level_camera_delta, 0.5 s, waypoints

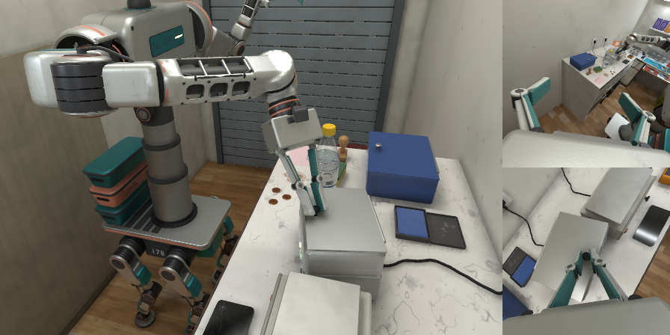R 109 414 547, 27 82 -51, -90 3 -43, 17. L 134 163 1541, 32 39 -87, -94 -1 -35, 144. Camera 1481, -2 51 86, 100 3 0

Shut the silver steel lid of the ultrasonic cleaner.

R499504502501500500516 L500500500
